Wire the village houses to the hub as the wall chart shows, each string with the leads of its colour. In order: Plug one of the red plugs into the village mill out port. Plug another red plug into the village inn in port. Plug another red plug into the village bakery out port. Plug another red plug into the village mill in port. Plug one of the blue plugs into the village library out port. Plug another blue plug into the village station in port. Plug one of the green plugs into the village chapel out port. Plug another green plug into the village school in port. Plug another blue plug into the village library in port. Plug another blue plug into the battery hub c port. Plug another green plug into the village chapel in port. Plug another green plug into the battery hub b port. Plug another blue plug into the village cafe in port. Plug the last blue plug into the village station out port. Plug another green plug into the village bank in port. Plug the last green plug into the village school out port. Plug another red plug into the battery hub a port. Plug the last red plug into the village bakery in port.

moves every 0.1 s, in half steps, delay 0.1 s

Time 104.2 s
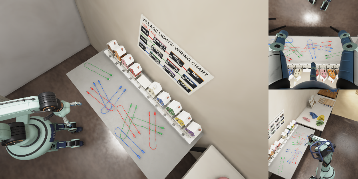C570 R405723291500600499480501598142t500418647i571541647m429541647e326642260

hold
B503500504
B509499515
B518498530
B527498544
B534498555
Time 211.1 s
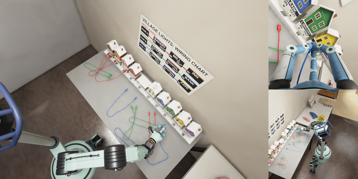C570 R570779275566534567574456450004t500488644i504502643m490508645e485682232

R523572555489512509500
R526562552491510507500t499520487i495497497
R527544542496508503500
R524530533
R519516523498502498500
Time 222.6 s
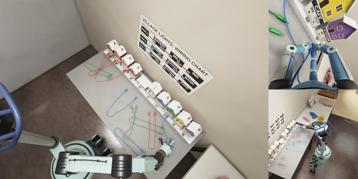C570 R591791248568549555574453452005t500487645i505503642m489507645e492691220

R575538531510504497500m520483484
R563534530508502497500i485492489
R551526528
R536516523502502498500
R520508517
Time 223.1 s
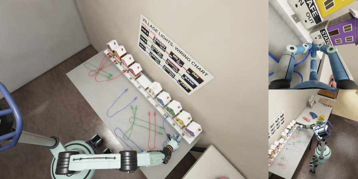C570 R608799257569544557572455447005t500487645i505502642m490507645e500711223

R509502507t500518489i488493492m517483486
R504500502t500514492i493496496m512485490
hold
hold
Rt500515492
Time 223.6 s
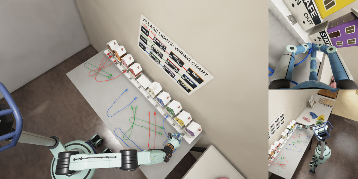C570 R610800258570543557572455447005t500487645i505502642m489507645e501714224

hold
hold
R505502505498506502500
R509502511495510505500
R509500511i494497496m512484490
R507500507
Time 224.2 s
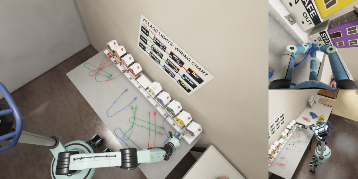C570 R611800260571546553570455445005t500487645i505502642m489507645e500714226

R507500505
R507500507
R505502507
R505502507t500516491i495497497
R507502505
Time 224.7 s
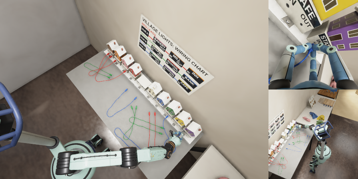C570 R613800261571546553570455445005t500487645i505502642m489507645e501715227

R507502507
R509502507t500518489i493496496m515482487
R511502509t500520487i490495494m517481485
R513504512t500522485i488493492m520480482
R513504512i489494493
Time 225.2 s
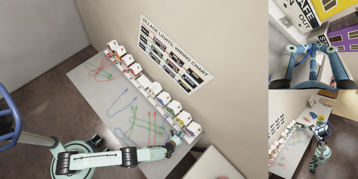C570 R614800262571546553570455444005t500487645i504502642m489506645e501717227

Rt500522486m520481483
R511504509t500522487
hold
hold
R505504507
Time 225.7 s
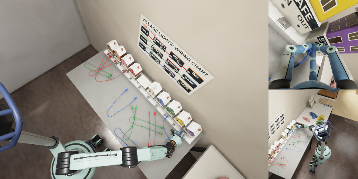C570 R615800263571546553570455445005t500487645i504502642m489506644e501718227

hold
Rt500517490i492496496m515484488
Rt500506497i497499499m505494497
R503504504t500499500i501501500m499500500
R502504502t500497500i503502500m498501500
R498502500t500495500i505503500m496502500
R494496497t500490501i514508503m492504501
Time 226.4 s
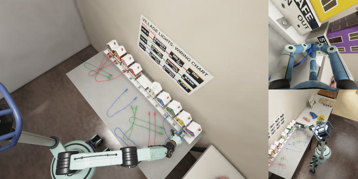C570 R615800263571546553570455445009t500484645i506503641m487508645e501718227

R493486495i514508504m490505501
R487474492t500495501i511507504m493504501
R479468493500498500500t500499501i506504503m497502501
R461468503498494502500
R444474513498490502500i502501501
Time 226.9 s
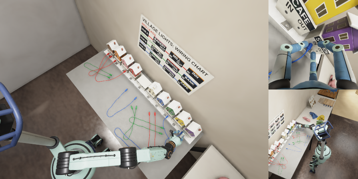C570 R611795262571546554571455445033t500475646i520512646m478513646e500711227

R424478527498484504500
R411484537498480504500
R406486543498478504500
R404490545495478505500
R402494544495478505500
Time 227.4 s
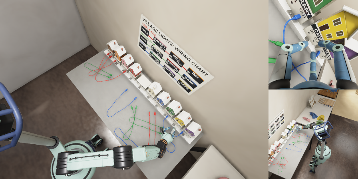C570 R589789270561549563579456458034t500476647i521512647m478513647e493694229

R402500542496476503500
R404504543498476504500
R404506545498478504500
R404508545496478503500
R402508544496476503500
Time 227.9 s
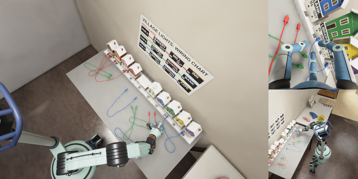C570 R562790282546553571587457476034t500476647i521512647m478513646e486684234

R402508544496476503500
R402506544495478505500
R402502544496478503500
R402500544496476503500
R406500543496478503500
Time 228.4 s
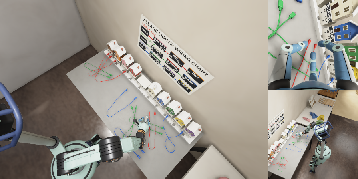C570 R535791294530557576591458496034t500476647i521512647m478513647e479676239

R408502543496478501500
R424510543496482501500
R443518539498486502500
R470520529500492502500
R490516517500496502500
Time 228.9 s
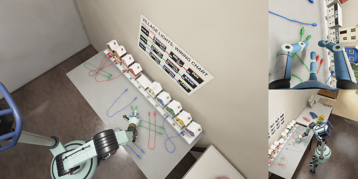C570 R514793304517560578591460511034t500476647i521512647m478513647e474673246

R499512510
R499510506
hold
R502500502
R502500502
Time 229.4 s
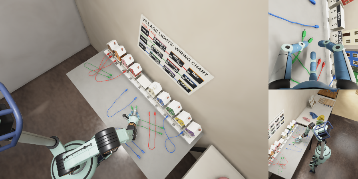C570 R514796307516560578591460512034t500476647i521512647m478513647e475676248

hold
hold
hold
R510500517500490500500t500502499i498499499m502499499
R522502535500480500500t500505498i494496497m506497497
R527504542500476500500t500501500i498499500m501499500
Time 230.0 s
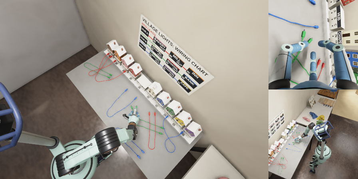C570 R515796308514560579591460515033t500476647i521512646m478512646e475677249

R525508539500478500500t500503499i496498499m504498499
R516526532500486500500t500505499i493497498m507496498
R505544521t500500501i500500501m501500501
R501554512t500501500i499499500m501500500
R501552506t500497501i504502502m496502502
